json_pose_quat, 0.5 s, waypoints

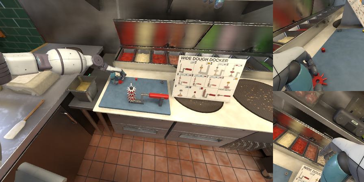R 682 -125 1461, 0 0 -100, 100 0 0, 119, tips 21 -14 152, 30 130 154, 6 130 155. L 728 312 927, -14 -25 -96, -82 58 -3, 16, tips 24 -33 133, 26 -84 135, 9 -54 93. Base. Head 14 48. Camera 157 20 1499, 65 17 -74, 25 -97 0
{"right": {"position": [0.682, -0.125, 1.461], "rotation": [0.002, -0.707, -0.707, 0.001], "gripper": 0.119, "thumb": [0.021, -0.014, 0.152], "index": [0.030, 0.130, 0.154], "middle": [0.006, 0.130, 0.155]}, "left": {"position": [0.728, 0.312, 0.927], "rotation": [0.122, 0.453, -0.880, 0.080], "gripper": 0.016, "thumb": [0.024, -0.033, 0.133], "index": [0.026, -0.084, 0.135], "middle": [0.009, -0.054, 0.093]}, "base": [0.000, 0.000, 0.000], "head": [0.253, 0.833]}

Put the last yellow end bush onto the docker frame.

{"left": {"position": [0.729, 0.312, 0.924], "gripper": 0.011, "thumb": [0.024, -0.035, 0.133], "index": [0.026, -0.076, 0.134], "middle": [0.009, -0.054, 0.092]}, "head": [0.252, 0.830]}
